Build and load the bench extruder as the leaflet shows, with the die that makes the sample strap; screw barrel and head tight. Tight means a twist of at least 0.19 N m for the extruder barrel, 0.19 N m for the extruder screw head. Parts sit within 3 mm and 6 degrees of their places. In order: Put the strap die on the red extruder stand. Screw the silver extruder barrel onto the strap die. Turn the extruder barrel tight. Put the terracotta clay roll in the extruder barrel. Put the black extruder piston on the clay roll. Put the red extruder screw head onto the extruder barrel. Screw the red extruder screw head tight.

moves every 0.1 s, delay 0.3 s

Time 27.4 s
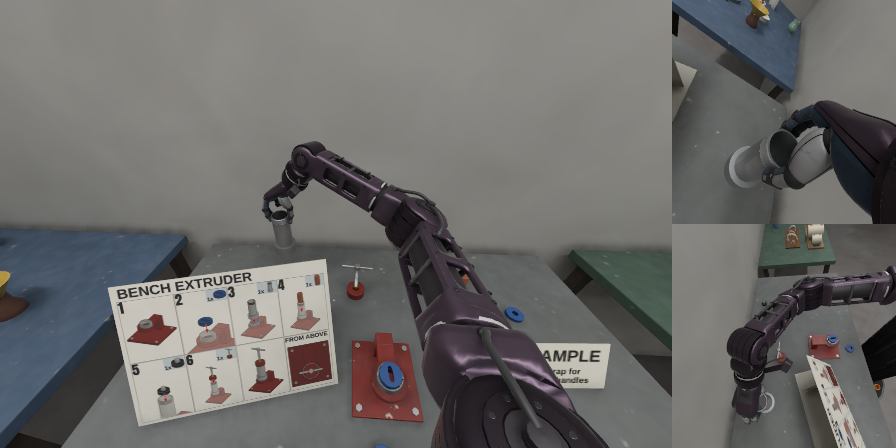C536 R463581375500600501405500531041t512511605i520565605m505564605r492534548l482534544e538555333

hold
R500498498
hold
hold
B495496500
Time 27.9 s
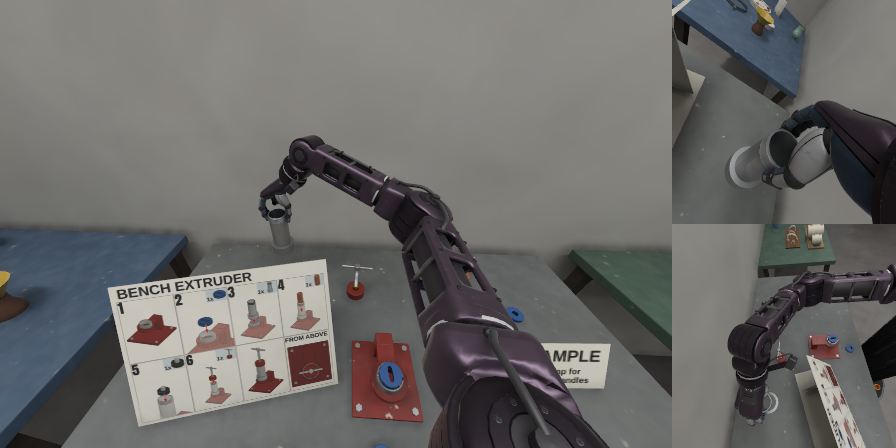C536 R463578373500600500404500528041t512511605i520565605m505564605r491535547l481535543e539553333

B488489500
B479481500
B471473500
B465467501
B460462501
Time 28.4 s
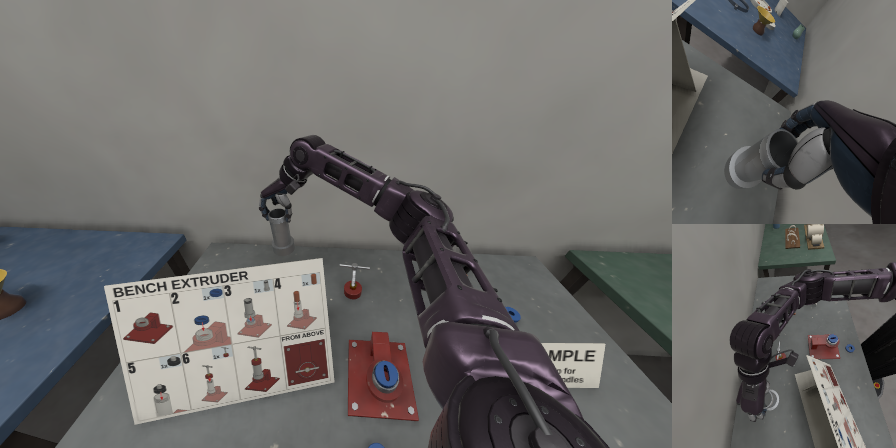C536 R464578372500600500404501529041t512511605i520565605m505564605r491535547l481535543e539553333

B456459500
B454457500
B453457500
B453457501
B457460500
